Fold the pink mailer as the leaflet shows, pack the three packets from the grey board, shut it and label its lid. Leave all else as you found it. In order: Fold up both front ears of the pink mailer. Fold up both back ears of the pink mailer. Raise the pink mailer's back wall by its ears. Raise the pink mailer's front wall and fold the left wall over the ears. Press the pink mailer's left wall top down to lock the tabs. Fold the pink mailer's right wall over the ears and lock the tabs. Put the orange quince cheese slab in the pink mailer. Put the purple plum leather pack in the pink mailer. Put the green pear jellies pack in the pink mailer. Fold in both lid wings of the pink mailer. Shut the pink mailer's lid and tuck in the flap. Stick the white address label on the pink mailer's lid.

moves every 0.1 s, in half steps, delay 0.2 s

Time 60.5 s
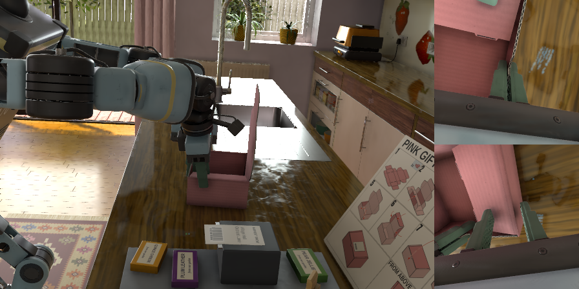C519 R501606498512597521496522402040e446540425 L495612522500592462400502504002e452561605

R494544493472500503460e519502542
R497526490482500501500e510500524
R497514490
R498508492
R496506486
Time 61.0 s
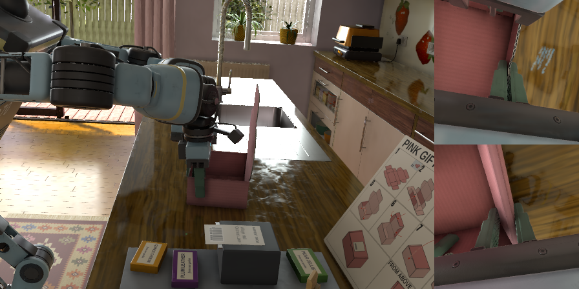C519 R500613496508600500496500400022e452539437 L495612522500592462400502504002e452561605

R498504478
R498502468496498501510
R500502461494498502504
R501504458
R503512466
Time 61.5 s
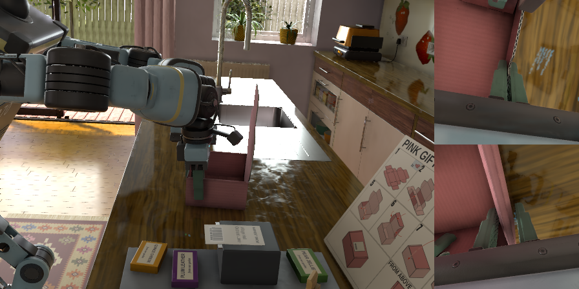C519 R499613493507600502496502400033e451539433 L494612521499592462400502505003e452561605

R503522470
R504532474
R503538472
R503540472492502500506
R503536472490502501500
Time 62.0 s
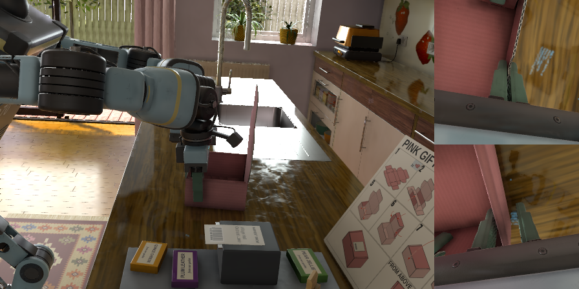C519 R499614492507600504497504400028e450540431 L494612520500592462400502505002e452561604

hold
hold
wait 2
R502514475488502501490
R503498479e502488506
R503494481e499482502
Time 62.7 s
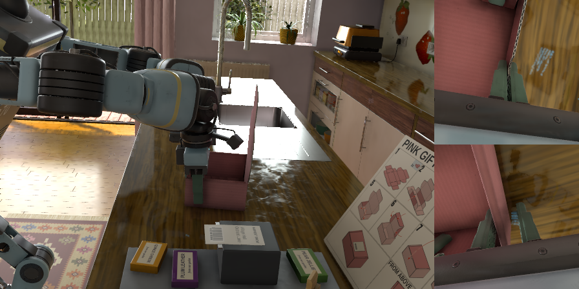C519 R499614491507600504497505400030e449541430 L494612520500592462400502505002e452561604

R504492484494500500478
hold
R505494480
hold
R505494480
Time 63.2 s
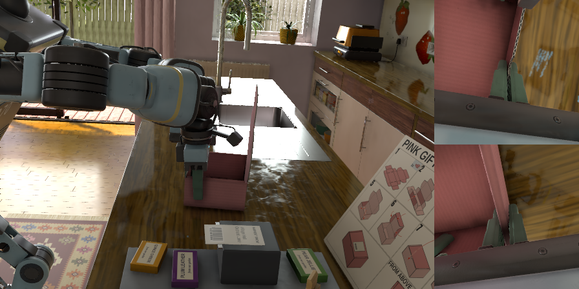C519 R499613492507600500496501400009e450538432 L494612519499592460400502506002e452561604

hold
hold
R505498472500500500516
R505502464
R503510472
R504516476
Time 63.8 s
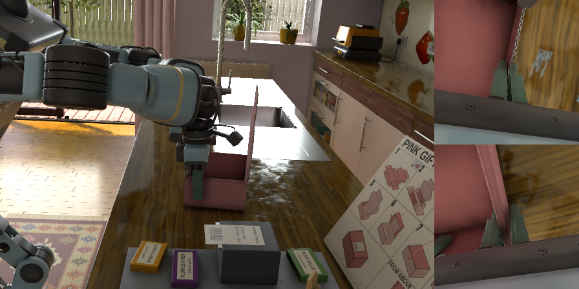C519 R499613490507600499496499400023e450538432 L494612520499592460400502506002e452561604

R505522478
R504530476
R504530476498502499505
L503516518503498503500
hold
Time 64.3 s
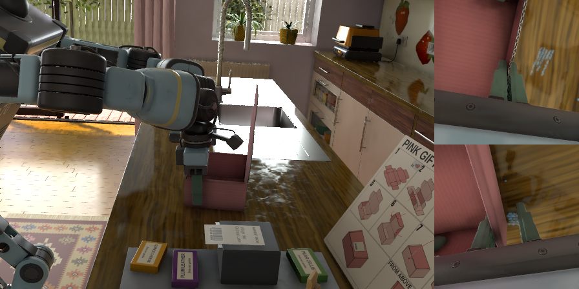C519 R499614490507600501497501400029e449539431 L494612519500592462400502506002e452561603

hold
hold
hold
R504514501 L503514518
R506502523 L503512518503498503520
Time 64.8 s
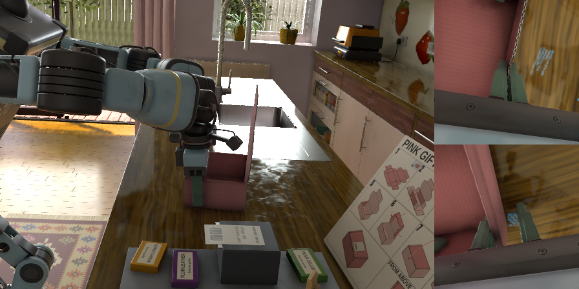C519 R499615490508600501496502400029e449540430 L494612519499592462400502506002e452561603

R505490526 L503510518
R500474516 L500496508
R496456501e496472499 L500458515e502496501
R495440497e493464496 L501426529e501458527
R496432499e490466492 L506414540
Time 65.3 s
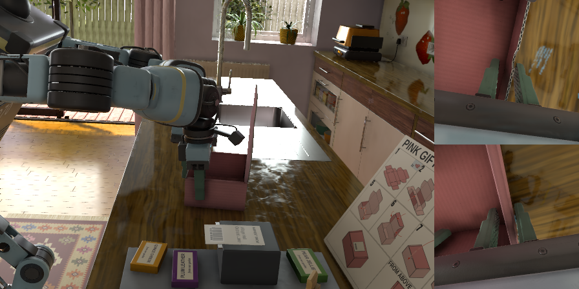C519 R500613494507600499496500400024e451539434 L495613522498593463400500505022e452561605

R493434498500498500540e489472490 L512416544502500499514
R492438484501486498500e481472476 L523422548508502500500
R486450464502472493500 L535428553512502499500
R482472447502466493500 L541436553515502500500
R482490439502466491500 L544436557515500500500
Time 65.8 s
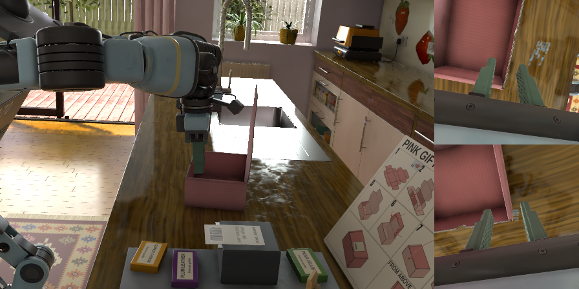C519 R498595492509600500500500400048e448530431 L497592533499594465400501505036e451549611

R482502432504464491500 L546436556514500498500
R480504433504464491500 L544438559514502498500
R480504433502464491500e446514438 L544438557514502498500
R480502433502464493500e441512439 L541442553512502499500
R480502433504464493500e440518443 L526464535508500500500
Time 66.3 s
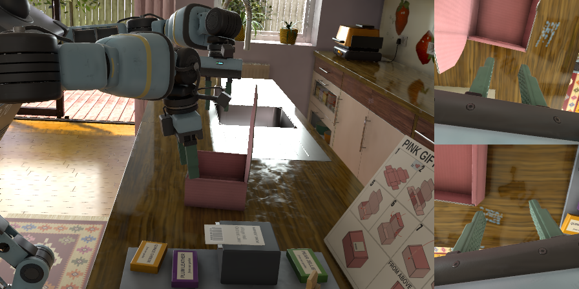C519 R493592476516598507533502405064e436532413 L509574548499597477400501507036e451538607

R480504433504466491500e439524448
R480504433504464491500e435524451 L502500499
R480504433502464491500
R480504433502464491500
R482504432502464491500
